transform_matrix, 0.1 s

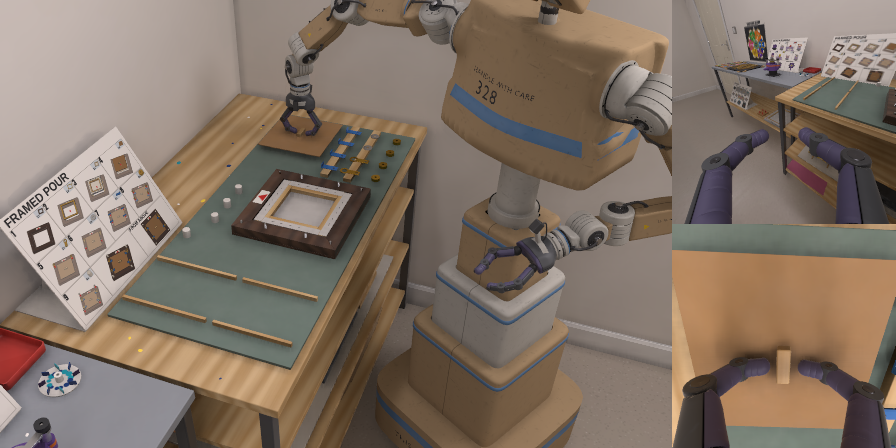R 124 -724 823, 0 0 -100, -50 87 0, 28, tips 0 -22 130, 0 22 131. L 330 179 969, 91 -33 -27, -34 -94 0, 34, tips 0 25 146, 0 -25 146. Base. Camera 1266 808 1937, -51 -61 -61, -77 64 1
right matrix: -0.866 -0.499 -0.004 0.124 -0.499 0.866 -0.002 -0.724 0.005 0.000 -1.000 0.823; gripper: 0.028; thumb: 0.000 -0.022 0.130; index: 0.000 0.022 0.131
left matrix: 0.252 -0.339 0.907 0.330 -0.090 -0.941 -0.327 0.179 0.964 0.001 -0.267 0.969; gripper: 0.034; thumb: 0.000 0.025 0.146; index: 0.000 -0.025 0.146
base: 0.000 0.000 0.000

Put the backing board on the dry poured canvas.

right matrix: -0.867 -0.499 -0.004 0.124 -0.499 0.867 -0.002 -0.724 0.005 0.000 -1.000 0.822; gripper: 0.022; thumb: 0.000 -0.018 0.130; index: 0.000 0.017 0.131
left matrix: 0.252 -0.339 0.906 0.330 -0.090 -0.941 -0.327 0.179 0.964 0.001 -0.267 0.969
